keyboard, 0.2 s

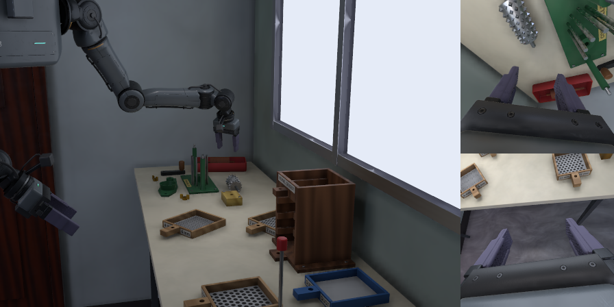R -369 418 1088, 70 67 25, 34 -1 -94, 94. L -9 439 1976, 7 95 31, -90 -8 43, 63. Base. Camera 1408, 0 23 97, 100 0 0

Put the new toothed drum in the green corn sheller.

B 25 -23 0.0
